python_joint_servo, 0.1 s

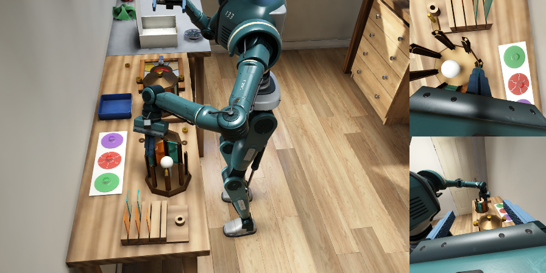R joints 19 32 13 124 -60 84 -39, 347 -160 388, 3 100 -7, 100 -3 8, 110. L joints 49 69 -60 112 -129 95 109, 426 411 123, 15 38 -92, 94 -35 1, 2. Torso joints 494. Base. Camera 286 1304 1033, -4 -73 -69, -100 6 0
right.servo_j([0.332, 0.557, 0.229, 2.165, -1.053, 1.474, -0.688])
right.gripper.move(0.110)
left.servo_j([0.856, 1.197, -1.040, 1.958, -2.243, 1.662, 1.905])
left.gripper.move(0.002)
torso.move(0.494)
base.move(0.000, 0.000, 0.000)

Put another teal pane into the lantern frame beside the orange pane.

right.servo_j([0.334, 0.557, 0.227, 2.165, -1.054, 1.473, -0.687])
left.servo_j([0.853, 1.197, -1.042, 1.955, -2.243, 1.661, 1.904])
left.gripper.move(0.004)
